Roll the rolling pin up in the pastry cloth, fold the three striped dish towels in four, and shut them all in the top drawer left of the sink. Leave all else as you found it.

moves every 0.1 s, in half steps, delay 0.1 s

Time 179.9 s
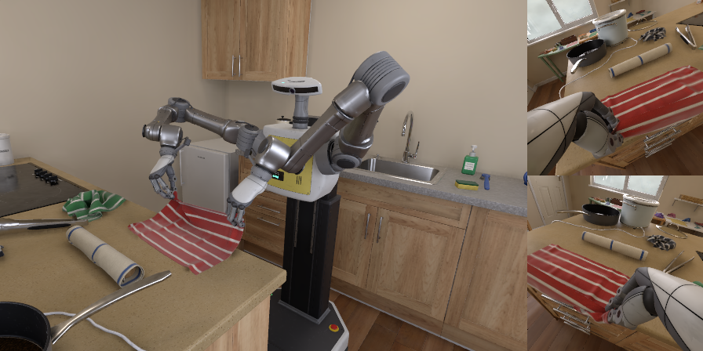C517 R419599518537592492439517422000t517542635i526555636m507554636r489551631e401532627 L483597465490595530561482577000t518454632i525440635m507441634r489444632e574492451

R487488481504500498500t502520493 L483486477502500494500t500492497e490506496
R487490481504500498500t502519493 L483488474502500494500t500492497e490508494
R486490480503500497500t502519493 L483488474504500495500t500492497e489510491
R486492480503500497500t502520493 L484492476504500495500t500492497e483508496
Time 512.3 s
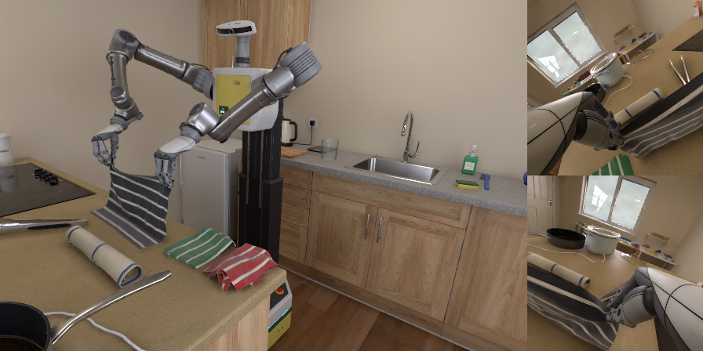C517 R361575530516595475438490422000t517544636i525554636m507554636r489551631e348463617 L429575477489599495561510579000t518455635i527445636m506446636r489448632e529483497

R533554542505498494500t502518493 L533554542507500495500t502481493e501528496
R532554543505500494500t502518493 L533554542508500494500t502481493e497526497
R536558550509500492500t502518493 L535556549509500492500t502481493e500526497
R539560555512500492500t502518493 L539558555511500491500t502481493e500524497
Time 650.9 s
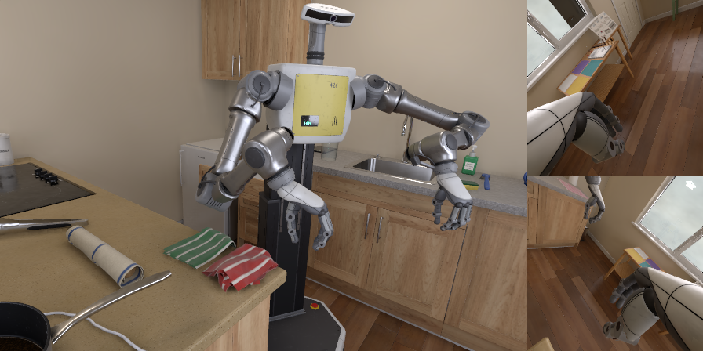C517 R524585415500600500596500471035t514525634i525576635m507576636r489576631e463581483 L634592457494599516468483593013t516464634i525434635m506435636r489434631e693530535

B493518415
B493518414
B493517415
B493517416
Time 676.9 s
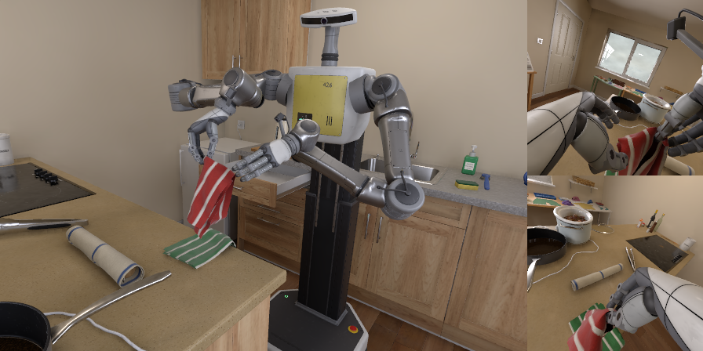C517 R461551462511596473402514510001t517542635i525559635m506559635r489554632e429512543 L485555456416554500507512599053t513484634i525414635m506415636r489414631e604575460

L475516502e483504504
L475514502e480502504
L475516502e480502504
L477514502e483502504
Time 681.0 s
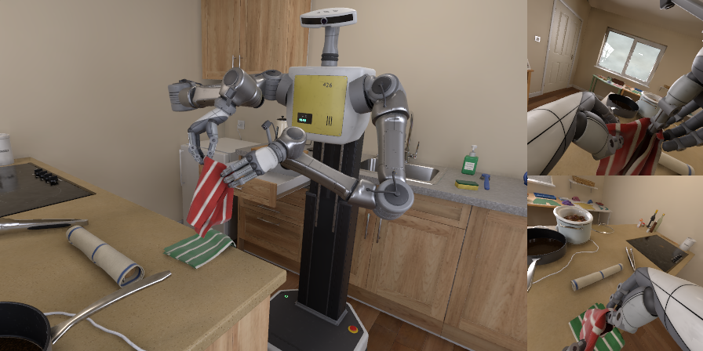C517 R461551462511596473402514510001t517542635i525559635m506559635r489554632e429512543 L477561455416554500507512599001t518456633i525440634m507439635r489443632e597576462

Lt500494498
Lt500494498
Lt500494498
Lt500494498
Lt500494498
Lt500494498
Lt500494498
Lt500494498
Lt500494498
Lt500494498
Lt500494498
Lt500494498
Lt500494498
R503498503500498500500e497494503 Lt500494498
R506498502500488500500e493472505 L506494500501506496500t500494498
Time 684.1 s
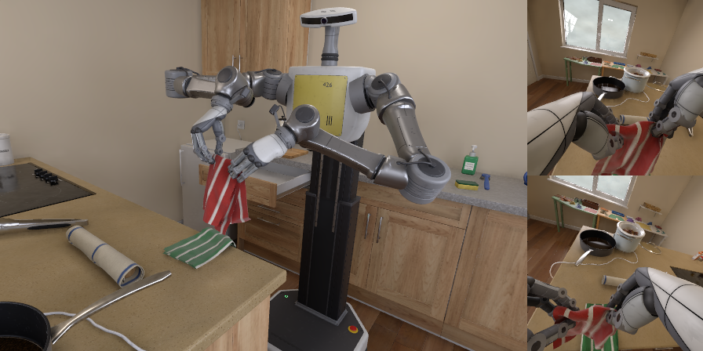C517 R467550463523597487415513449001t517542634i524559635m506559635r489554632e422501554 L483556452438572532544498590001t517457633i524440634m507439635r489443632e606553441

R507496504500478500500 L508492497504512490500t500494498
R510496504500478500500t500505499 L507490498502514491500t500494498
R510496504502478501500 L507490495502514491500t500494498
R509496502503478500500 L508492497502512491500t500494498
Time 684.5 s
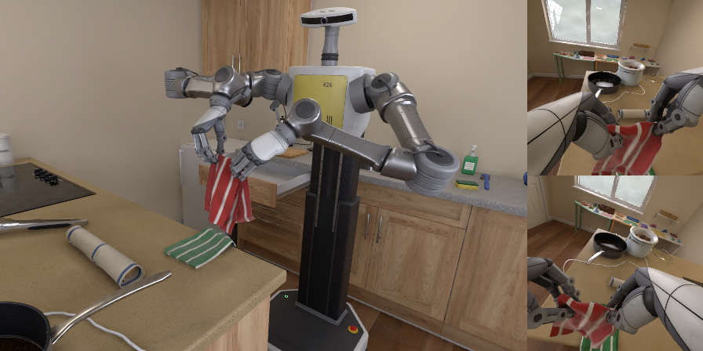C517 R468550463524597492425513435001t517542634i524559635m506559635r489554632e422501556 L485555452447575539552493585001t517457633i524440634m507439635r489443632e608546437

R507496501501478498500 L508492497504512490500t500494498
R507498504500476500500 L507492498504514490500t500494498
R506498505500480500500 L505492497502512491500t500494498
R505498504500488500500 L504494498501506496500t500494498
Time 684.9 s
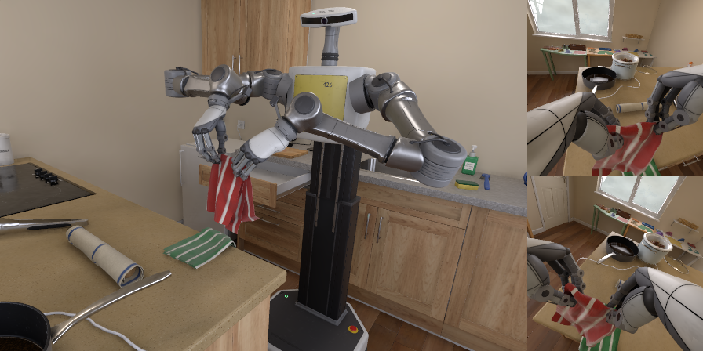C517 R470550464525597497437514424000t517542634i524559635m506559635r489554632e421501558 L486554451457578545560487579001t517457633i524440634m507439635r489443632e608539434

L503496503t500494498
Lt500494498
Lt500494498
Lt500494498
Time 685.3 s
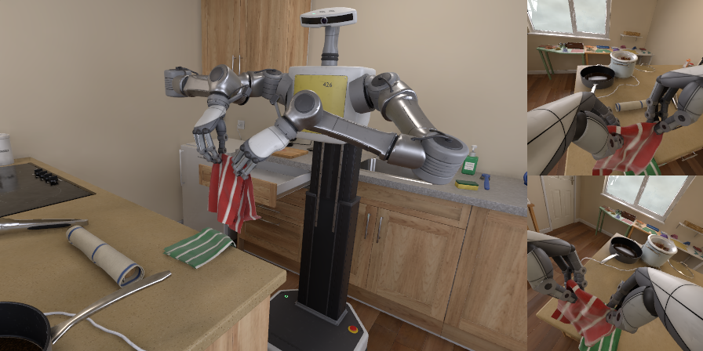C517 R470550464525597498439514422000t517542634i524559635m506559635r489554632e421501559 L487553451458578546561486578001t517457633i524440634m507439635r489443632e609537433

Lt500494498
Lt500494498
Lt500494498
Lt500494498
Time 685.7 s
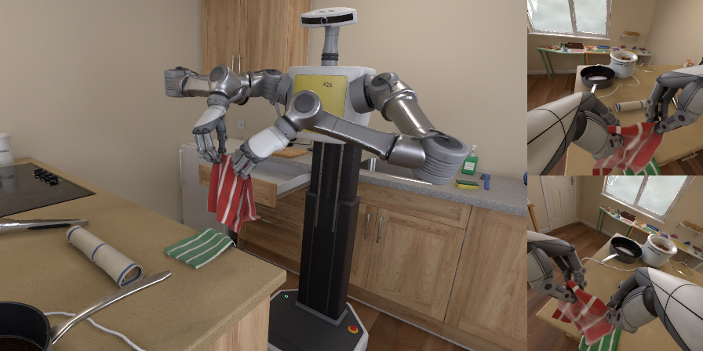C517 R470550464525597498439514422000t517542634i524559635m506559635r489554632e421501559 L487553451458578546561486578001t517457633i524440634m507439635r489443632e609537433

Lt500494498
Lt500494498
R503498503 L502498504t500494498
R511502515503500497500 L511502518503500497500t500494498
R521504531507500495500 L522506532507500495500t500494498
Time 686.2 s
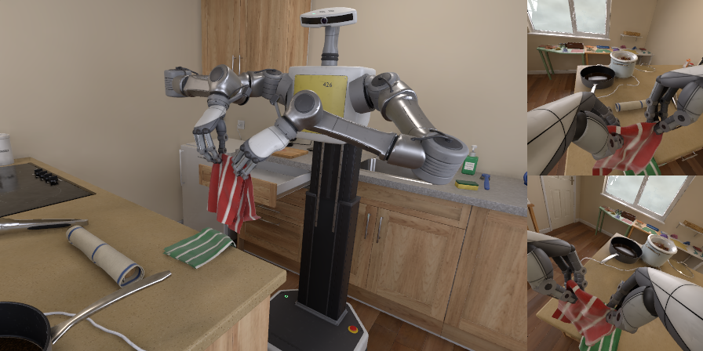C517 R470550464525597498439514422000t517542634i524559635m506559635r489554632e421501559 L487553451458578547561486578001t517457633i524440634m507439635r489443632e609537433

R524506539511500494500 L528510540508500494500t500494498
R526508541511500494500t500506498i500497499 L530510542509500492500t500494498e514500499
R525512538509498492500t501507498m500498499 L530512539509500492500t500494498
R525512535509498492500t500505498 L528514538509500492500t500494498
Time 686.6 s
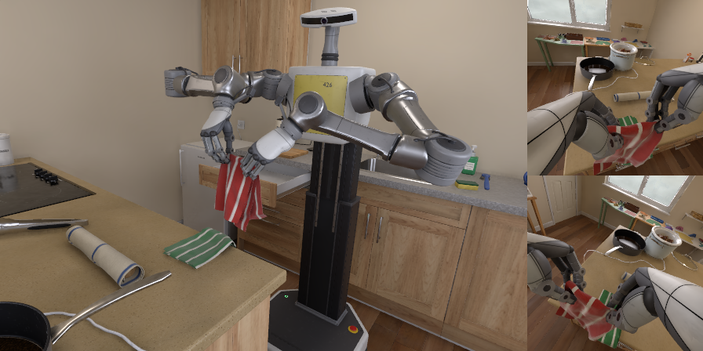C517 R476552472530595504440522423000t517542634i525559635m506559635r489554632e420501560 L493556459462577551559478577001t517457633i524440634m507439635r489443632e611538433

R524512534509500492500e498496506 L527516539509500492500t500494498
R525514535511500494500t500505499e498500506 L527516539511500494500t500494498
R524516537511498494500e498504506 L527516539511500494500t500494498
R525516535509498492500 L527516536509500492500t500494498
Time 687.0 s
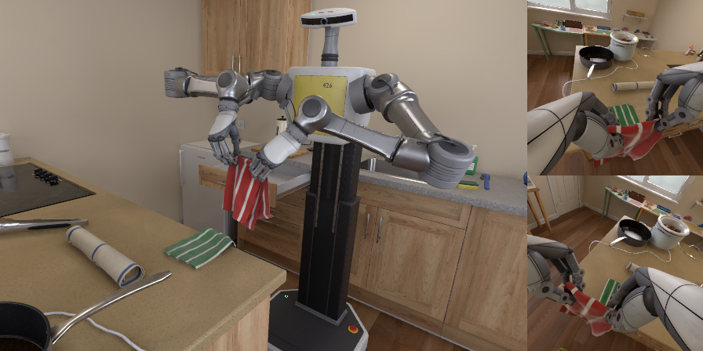C517 R481555479535593511442531424000t517542634i525559635m506559635r489554632e419501562 L499559467465575557558469576001t517457633i524440634m507439635r489443632e614540434

R524516534509498492500r500499500 L527518536509500492500t500494498
R524516534511498494500 L524518537509500492500t500494498
R524520534511500494500 L525520535511500491500t500494498
R522520532509500492500 L525520535511500491500t500494498
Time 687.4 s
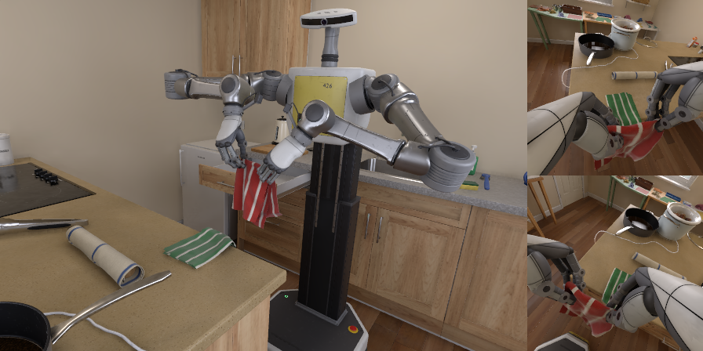C517 R486559487539590518445539426000t517542635i525559635m506559635r489553632e419503563 L505564475469572562555461574001t517457633i524440634m507439635r489443632e616543435

R522522532511500491500 L524522534511500491500t500494498
R522524532512500492500 L525524535511500491500t500494498
R524526531512500492500 L524524534512500492500t500494498
R522526530512500492500 L522526532512500492500t500494498
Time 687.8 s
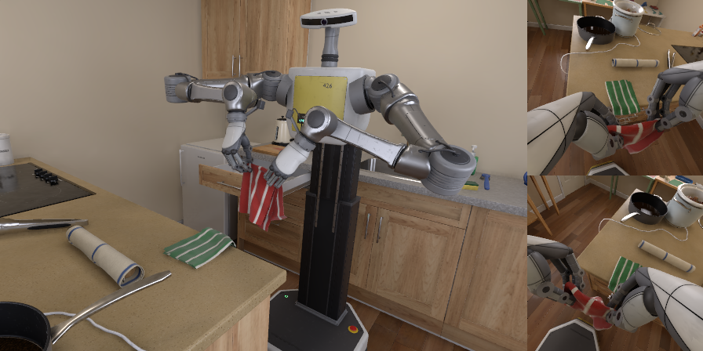C517 R491564493545586525447548430000t517542635i525559635m506559635r489553632e419506564 L510569482474569567552452570001t517457633i524440634m507439635r489443632e618546437

R522528530512500492500 L522528532511500491500t500494498
R522530530511498491500 L525530532511502491500t500494498
R521532531511498491500 L525530532512502492500t500494498
R521534531512500492500 L521532531511500494500t500494498e514510512
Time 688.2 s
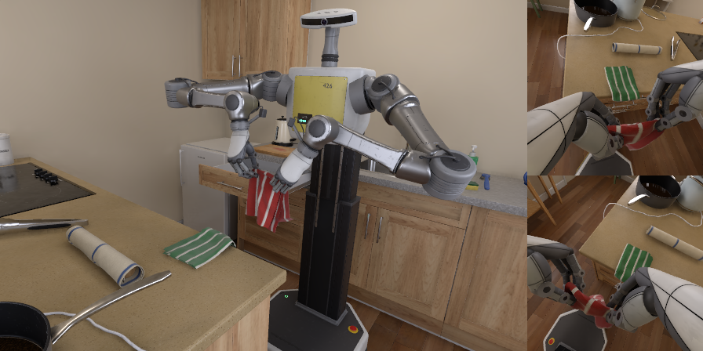C517 R496571500550580532451557434000t517542635i525559635m506559635r489553632e419510564 L515575489478564573549442565001t517457633i524440634m507439635r489443632e621549440

R522536530512500492500 L521534531511500491500t500494498e512512513
R520538528509500492500 L522534530511500491500t500494498e511516515
R519538527509500492500 L522536530511500491500t500494498
R519536527512500492500 L520534528509500492500t500494498
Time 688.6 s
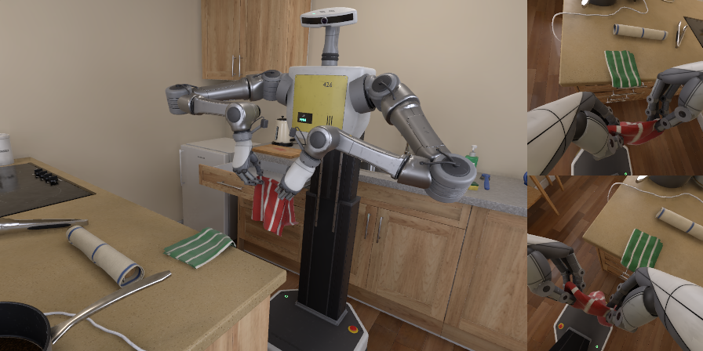C517 R501579506555574539455565439000t517542635i525559635m506559635r489553632e420516565 L520582495482559578545434560001t517457633i524440634m507439635r489443632e624553443

R514524517 L514522517507500495500t500494498
R506508508 Lt500494498
L503500503t500494498
Lt500494498
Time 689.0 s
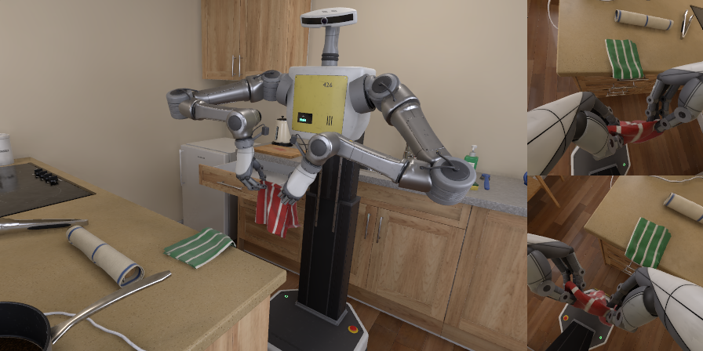C517 R503583509557571542457569442000t517542635i525559635m506559635r489553632e421520565 L522586498483557581543431558001t517457633i524440634m507439635r489443632e626555445

L500498503t500494498
Lt500494498
Lt500494498
Lt500494498
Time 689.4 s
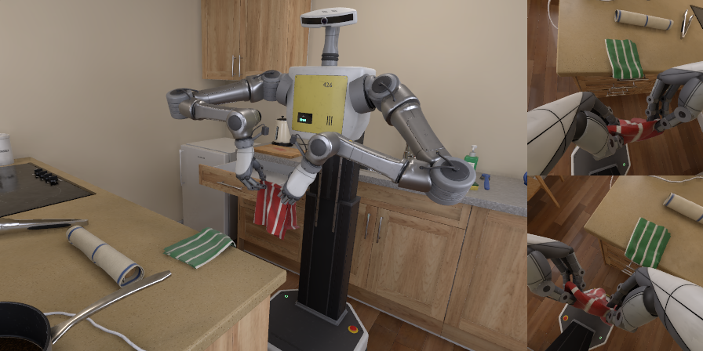C517 R503583509557571542457569442000t517542635i525559635m506559635r489553632e421520565 L522586498484557581543431558001t517457633i524440634m507439635r489443632e626555445

Lt500494498
Lt500494498
Lt500494498
Lt500494498
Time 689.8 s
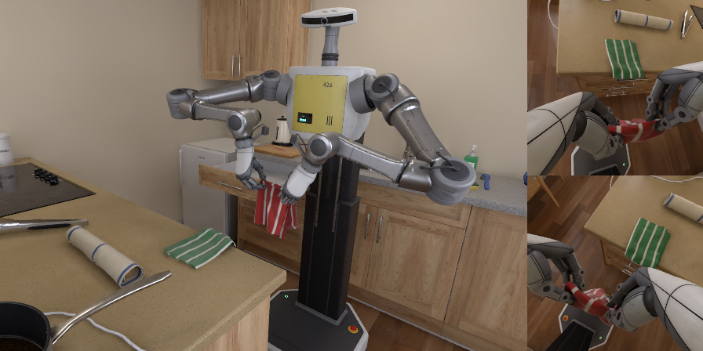C517 R503583509557571542457569442000t517542635i525559635m506559635r489553632e421520565 L522586498484557581543431558001t517457633i524440634m507439635r489443632e626555445

Lt500494498
Lt500494498
Lt500494498
Lt500494498
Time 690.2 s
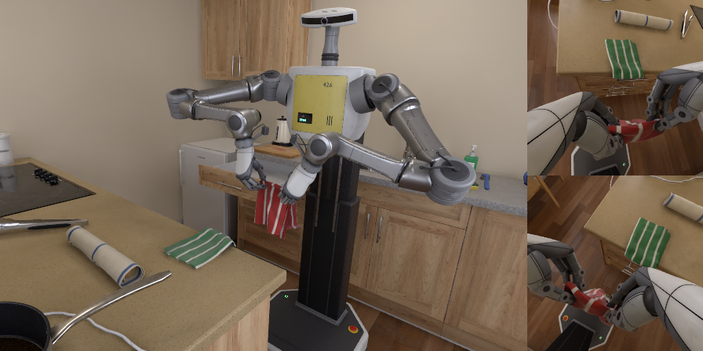C517 R503583509557571542457569442000t517542635i525559635m506559635r489553632e421520565 L522586498484557581543431558001t517457633i524440634m507439635r489443632e626555445

Lt500494498
Lt500494498
Lt500494498 B501499504
Lt500494498 B501498510
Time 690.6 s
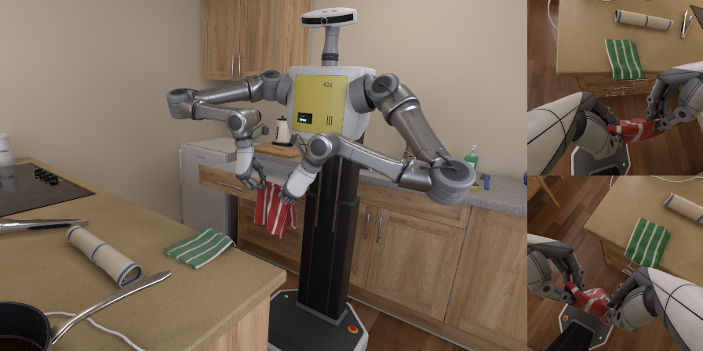C517 R503583509557571542457569442000t517542635i525559635m506559635r489553632e421520565 L522586498483557581543431558001t517457633i524440634m507439635r489443632e626555445

Lt500494498 B502497517
Lt500494498 B503496524
Lt500494498 B505494531
Lt500494498 B506493537
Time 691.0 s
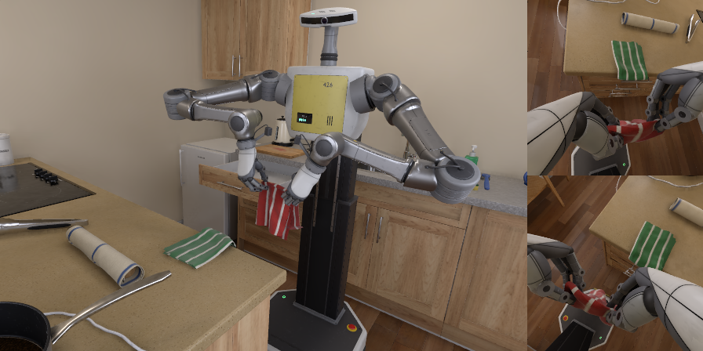C517 R505583505554571545460569440000t517542635i525559635m506559635r489553632e420520558 L525586496479557579540431560001t517457633i524440634m507439635r489443632e630555448

Lt500494498 B506492544
Lt500494498 B507491550
Lt500494498 B508490556
Lt500494498 B509489561
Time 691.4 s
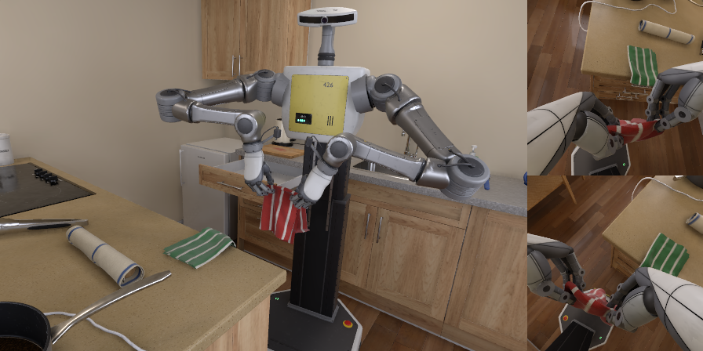C517 R510583496548571552469569435000t517542635i525559635m506559635r489553632e419520539 L531586490468557576531431565001t518457633i524440634m507439635r489443632e642555456

Lt500494498 B510489565
Lt500494498 B510488569
Lt500494498 B511487574
Lt500494498 B511486577
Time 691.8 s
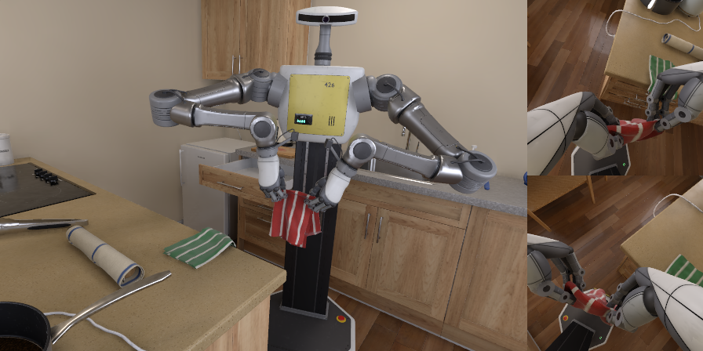C517 R521583485536571561483569430000t517542635i525559635m506559635r489553632e422520510 L542586483454557568517431570000t518456633i524440634m507439635r489443632e657555471

Lt500494498 B512486580
Lt500494498 B512486582
Lt500494498 B513485584
Lt500494498 B513485586
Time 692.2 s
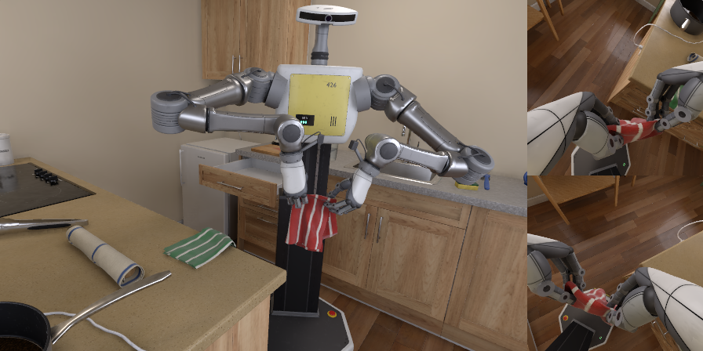C517 R536583475521571568500569428000t517542635i525559635m506559635r489553632e434520476 L557586478439557555500431572000t518456633i524440634m507439635r489443632e671555493

Lt500494498 B513485586
Lt500494498i500504499 B513485586
Lt500495498 B513485585
Lt500495498 B512485584
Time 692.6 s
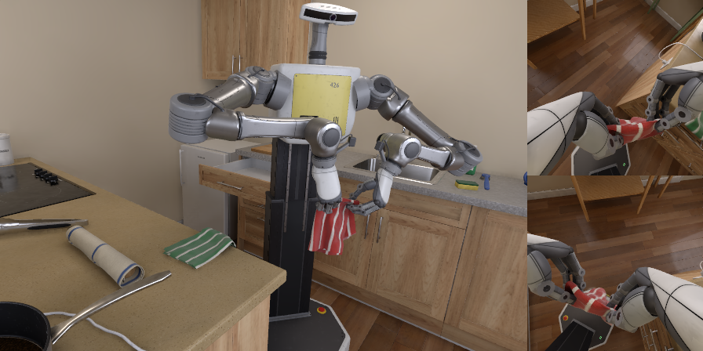C517 R554583468503571571518569430000t517542635i525559635m506559635r489553632e455520443 L574586476427557537482431570000t518456633i525440634m507439635r489443632e680555521

Lt500494498 B512486582
Lt500494498 B512486580
Lt500494498 B512487577
Lt500494498r500501500 B511487574
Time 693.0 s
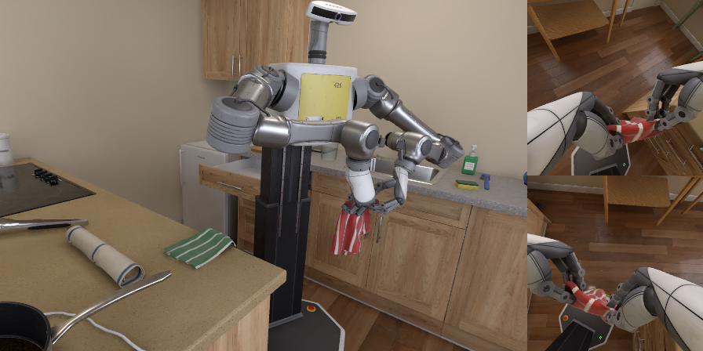C517 R572583466486571569535569437000t517542635i525559635m506559635r489553632e483520418 L590586479420557519466431563000t518456633i525441634m507439635r489443632e682555548

Lt500494498 B510488570
Lt500494498 B509488565
Lt500494498 B509489560
Lt500494498 B508490555
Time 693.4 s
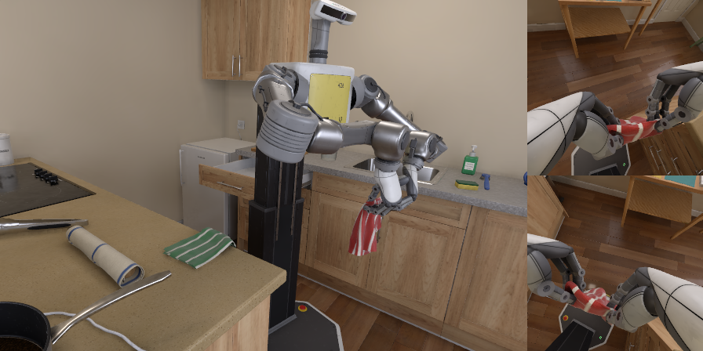C517 R587583468472571565547569445000t517542635i525559635m506559635r489553632e511520402 L602586484418557502453431555000t518456632i525441634m507439635r489444632e678555571

Lt500494498 B507491549
Lt500494498 B506492544
Lt500494498 B506493538
Lt500494498 B505495531
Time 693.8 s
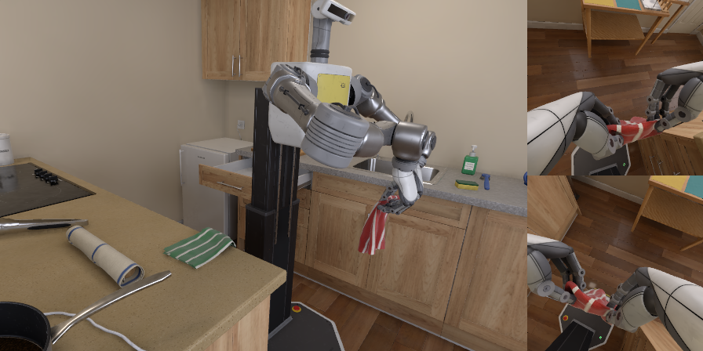C517 R598583471463571560554569452000t517542635i525559635m506559635r489553632e533520395 L610586489418557490446431548000t518456632i525441634m507439635r489444632e672555587

Lt500494498 B503496524
Lt500494498 B502497517
Lt500494498 B501498510
Lt500494498 B500499505
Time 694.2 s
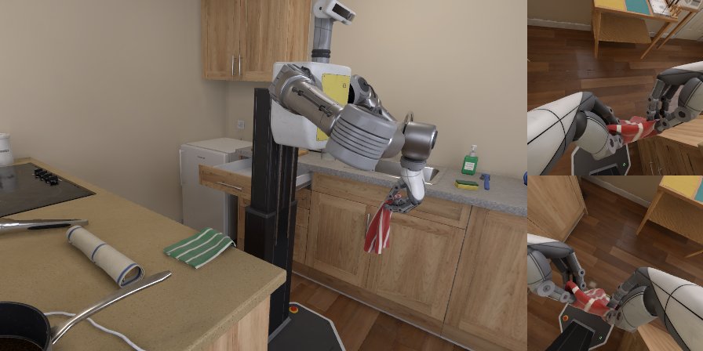C517 R602583473459571558557569456000t517542635i525559635m506559635r489553632e544520392 L613586492419557485443431544000t518456632i525441634m507439635r489444632e668555595

Lt500495498 B498501505
Lt500495498 B495504510
Lt500494498 B491508517
Lt500494498 B488510524
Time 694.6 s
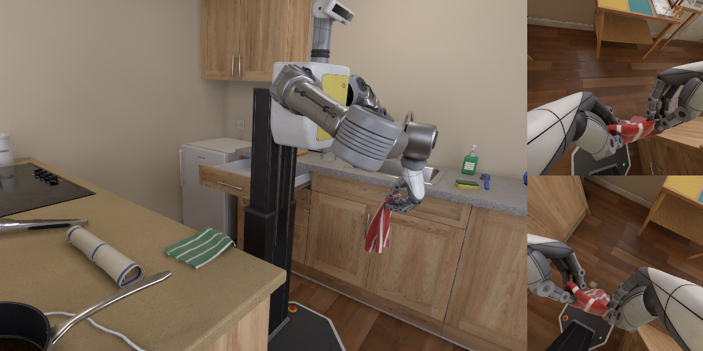C517 R603583476458570557558569458000t517542635i525559635m506559635r489553632e547520393 L614586495420557483442430542000t518456632i525441634m507439635r489444632e667555598

Lt500494498 B485513531
Lt500495498 B481515537
Lt500495498 B478517543
Lt500494498 B475519549
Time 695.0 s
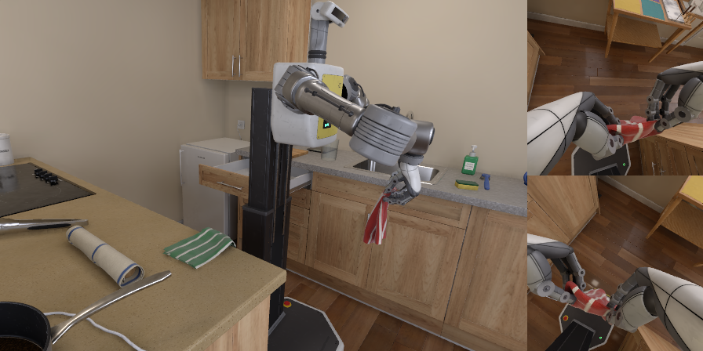C517 R608583492452571552562569463000t517542635i525559635m506559635r489553632e558520403 L616586512422557475438431537000t518456632i525441634m507439635r489444632e659555618

Lt500494498 B472521555
Lt500494498 B470523560
Lt500495498 B468525564
Lt500495498 B465527569
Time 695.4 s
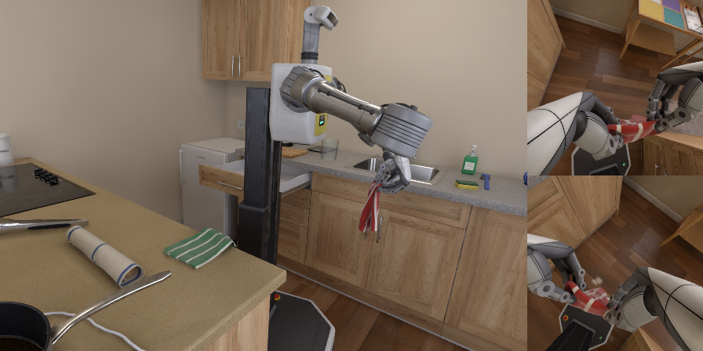C517 R611583519444571543567569474000t517542635i525559635m506559635r489553632e576520422 L616586540427557462433431526000t518456632i525441634m507439635r489444632e642555650

Lt500495498 B462528573
Lt500495499 B460529577
Lt500495499 B459530580
Lt500494498 B458531582
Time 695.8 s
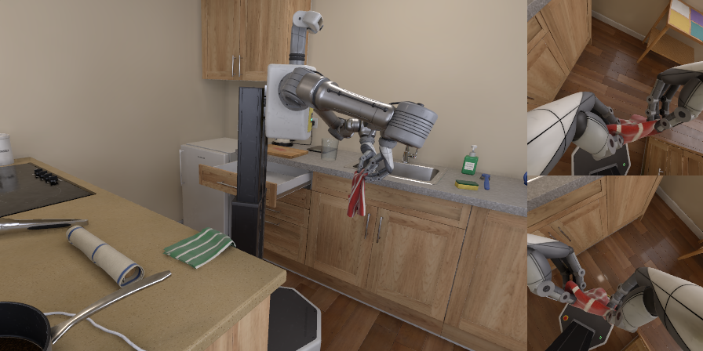C517 R608583555436571530571569490000t517542635i525559635m506559635r489553632e595520452 L608586577437557447429431510000t518456632i525441634m507439635r489444632e610555689

Lt500494498m500503499 B457531583
Lt500494498 B456532585
Lt500495498 B456532586
Lt500495498 B455532587
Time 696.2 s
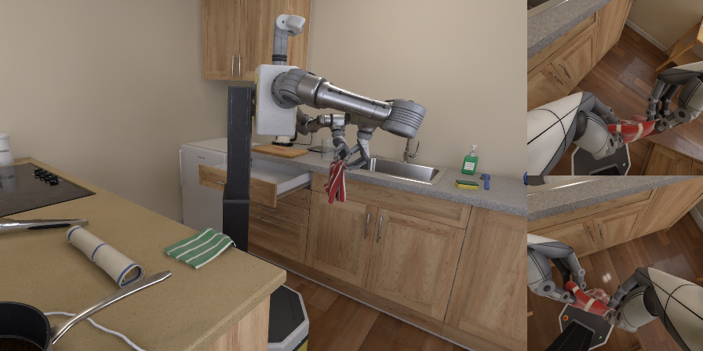C517 R595583594430571513572569508000t517542635i525559635m506559635r489553632e608520490 L590586615452557433429431492000t518455632i525440634m507439635r489444632e564555724

Lt500495498 B455532586
Lt500494498 B456532585
Lt500494498 B457531584
Lt500494498 B458530581
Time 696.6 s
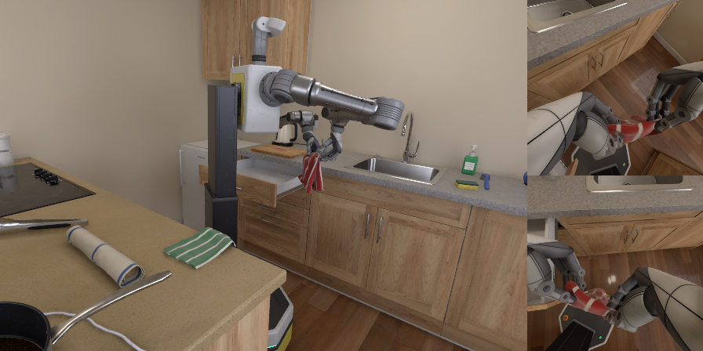C517 R572583629429571495567569526000t517542635i525559635m506559635r489553632e612520532 L561586648471557423433431474000t518456632i525440634m507439635r489444632e509555747

Lt500495499 B460530578
Rt501506498i499497499 Lt500495499 B461529576
Rt500505498 Lt500494498 B463528573
Lt500494498i499505499 B465526568
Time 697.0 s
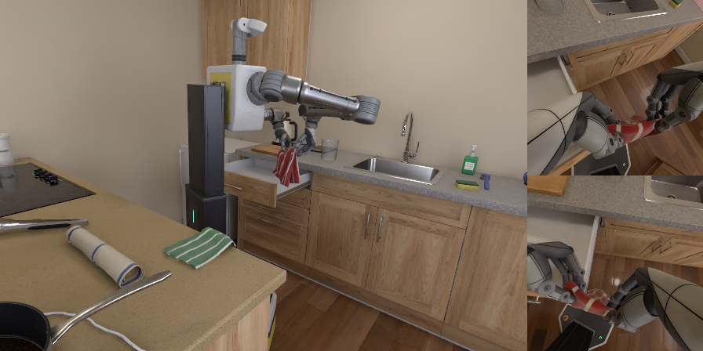C517 R544583655432571479560569541000t517542634i525559635m506559635r489553632e605520570 L530586671489557418441431459000t518455633i525440634m507439635r489444632e455555755

Lt500494498 B467524564
Rt501507498m500497499 Lt500494498m499503499 B470523559
Rt501508498i500496499 Lt500494498m499504499r500501500 B473521554
Rt501508498 Lt500493498m500504499 B476519549
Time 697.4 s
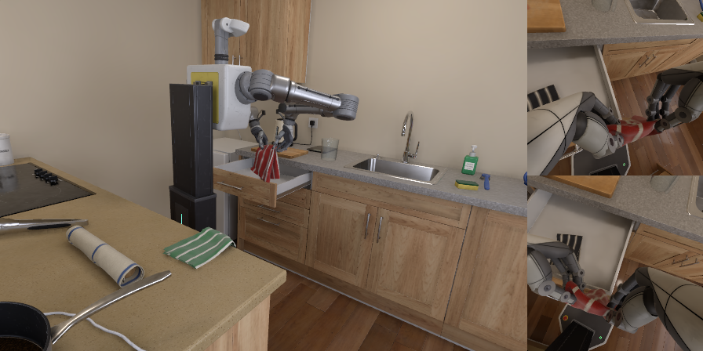C517 R518583670438571466551569551000t517542634i524559635m506558635r489553632e593520600 L501586683505557418449431449000t518456633i525441635m506440635r489444632e410555752

Rt500505498i500497499 Lt500493498i499505498 B478517543
Rt500505498 Lt500493497r500501500 B482514536
Lt500493497i499506498m500504498 B485512530
Lt500493497 B488509524
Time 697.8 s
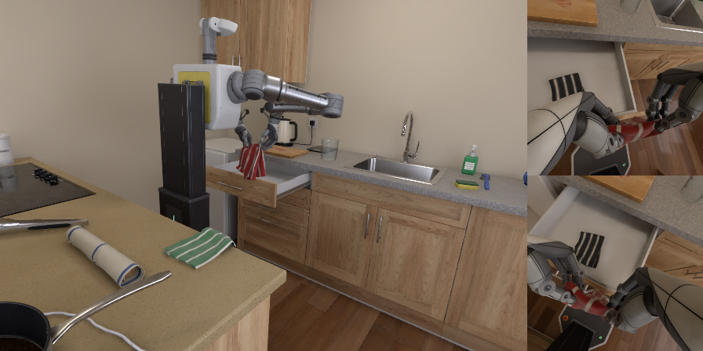C517 R499583678442571459544569557000t517542634i525558635m506558635r489553632e582520618 L481586689515557419456431443000t518456633i525441635m507440635r489445632e381555745

Lt500492498 B492507517
Lt500492498 B495504510
Lt500492498
Lt500492497
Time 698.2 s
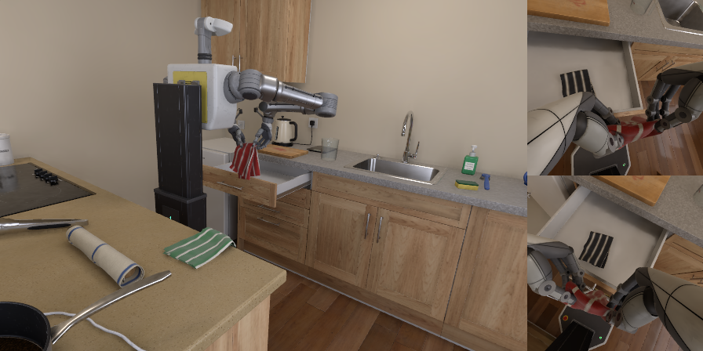C517 R493583680444571457542569559000t517542634i525558635m506558635r489553632e577520625 L473586690518557420458431441000t518456633i525441635m507441635r489446632e369555741

Lt500492497
Lt500492497
Lt500492497
Lt500492497
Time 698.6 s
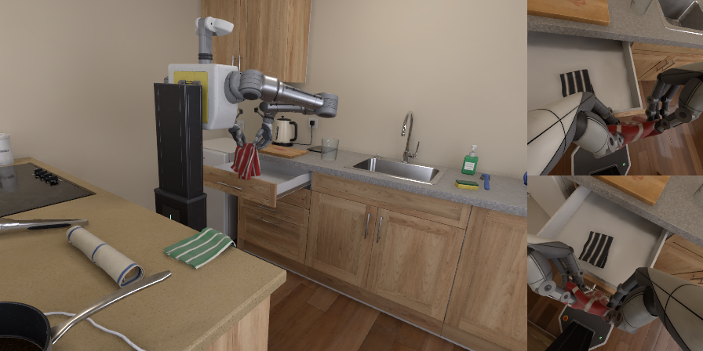C517 R493583680444571457542569559000t517542634i525558635m506558635r489553632e576520625 L474586690518557420458431441000t518456633i525441635m507441635r489446632e369555741

Lt500492497
Lt500492497
Lt500492497
Lt500492497
Lt500492497
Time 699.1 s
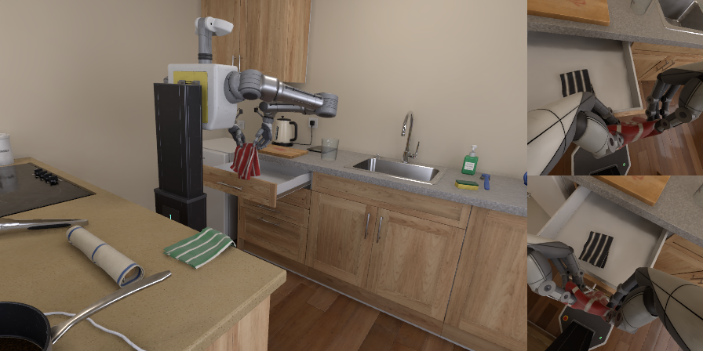C517 R493583680444571457542569559000t517542634i525558635m506558635r489553632e576520625 L474586690518557420458431441000t518456633i525441635m507441635r489446632e369555741

Lt500492497
Lt500492497
R502508494 L501508496t500492497
R506524490500502500500 L507524492500502500500t500492497
R507534485500504500500 L511532491500504500500t500492497
